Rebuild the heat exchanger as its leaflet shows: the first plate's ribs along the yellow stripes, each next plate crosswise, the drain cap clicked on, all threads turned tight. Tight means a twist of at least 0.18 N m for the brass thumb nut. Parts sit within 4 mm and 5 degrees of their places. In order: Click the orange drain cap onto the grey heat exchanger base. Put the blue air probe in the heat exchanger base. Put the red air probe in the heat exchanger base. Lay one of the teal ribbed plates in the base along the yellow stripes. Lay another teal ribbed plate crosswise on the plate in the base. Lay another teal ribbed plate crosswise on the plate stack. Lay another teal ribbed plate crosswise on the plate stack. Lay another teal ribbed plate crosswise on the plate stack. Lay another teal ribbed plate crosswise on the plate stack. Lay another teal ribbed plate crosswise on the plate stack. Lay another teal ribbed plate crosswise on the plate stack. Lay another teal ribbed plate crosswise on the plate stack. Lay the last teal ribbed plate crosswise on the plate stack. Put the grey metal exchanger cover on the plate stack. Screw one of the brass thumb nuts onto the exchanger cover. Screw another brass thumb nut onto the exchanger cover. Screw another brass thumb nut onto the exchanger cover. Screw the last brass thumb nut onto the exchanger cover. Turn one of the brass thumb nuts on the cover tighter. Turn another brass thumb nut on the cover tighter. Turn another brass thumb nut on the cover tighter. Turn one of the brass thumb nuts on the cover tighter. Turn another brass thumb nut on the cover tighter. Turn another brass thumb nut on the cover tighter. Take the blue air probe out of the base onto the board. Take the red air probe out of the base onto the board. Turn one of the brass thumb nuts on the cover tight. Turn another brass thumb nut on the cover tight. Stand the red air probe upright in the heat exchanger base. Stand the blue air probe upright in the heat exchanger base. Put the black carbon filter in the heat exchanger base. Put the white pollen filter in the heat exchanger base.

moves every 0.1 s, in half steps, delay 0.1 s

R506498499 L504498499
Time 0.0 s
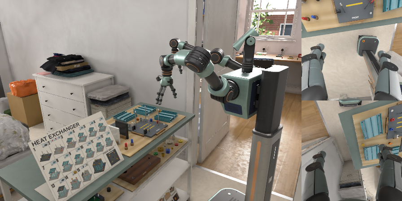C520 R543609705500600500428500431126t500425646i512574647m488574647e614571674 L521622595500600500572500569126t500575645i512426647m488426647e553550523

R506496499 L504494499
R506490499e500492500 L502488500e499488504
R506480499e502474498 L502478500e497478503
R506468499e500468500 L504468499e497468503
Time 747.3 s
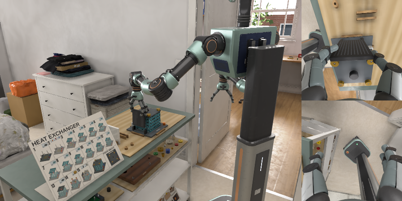C520 R631659683500600499598500478126t500420643i512578644m488579644e665619613 L474648609500600500426500567087t500556646i512460647m488444646e510589538

L503498495501502496500
L503498495
L503498497498500498500
L503500497
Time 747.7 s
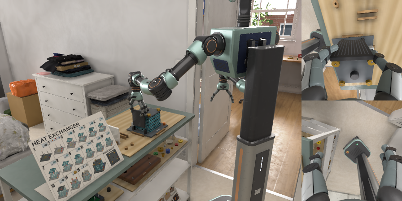C520 R631659683500600499598500478126t500420643i512578644m488579644e665619613 L474648608502600500426502568087t500557646i512460647m488445646e509588537

L502504498
L502506498
L504508499
L504508499
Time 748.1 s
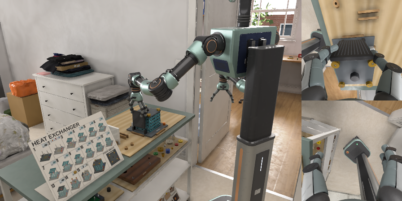C520 R631659683500600499598500478126t500420643i512578644m488579644e665619613 L474650608503600499426502568087t500557646i512460647m488445646e510589538

L502508498
L502508498
L502510500
L502510498
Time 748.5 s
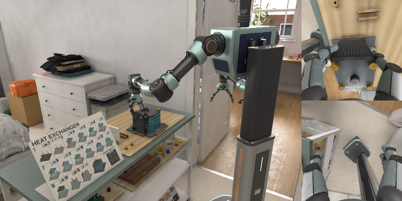C520 R631659683500600499598500478126t500420643i512578644m488579644e665619613 L474652608503600499426502568087t500557646i512460647m488445646e511590539

L502510498
L502496498
hold
hold
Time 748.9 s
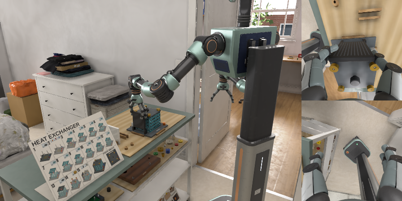C520 R631659683500600499598500478126t500420643i512578644m488579644e665619613 L474653608503600499426502568087t500557646i512460647m488444646e512591539

hold
hold
hold
L504486499
L504476499
